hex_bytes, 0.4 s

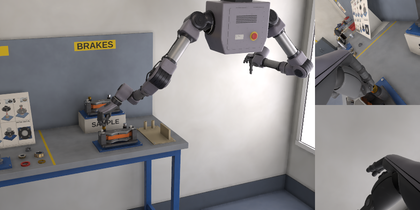R 620 605 2725, -6 90 43, -14 -43 89, 96, tips 15 -12 123, 26 105 124, 5 106 125, -16 106 122, -40 102 103. L -291 817 2172, -6 100 -2, 97 6 24, 0, tips 14 -44 124, 21 -51 126, 5 -51 125, -11 -41 62, -27 -38 56. Base. Camera 1783, 0 31 95, 100 -1 0

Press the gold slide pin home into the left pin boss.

8008008008008008000008008008008008008008008008008008008008008008007FB7FA7F0800800800FFF8117B97DA8018267E980081E7E68008007F48037F27F3800800800
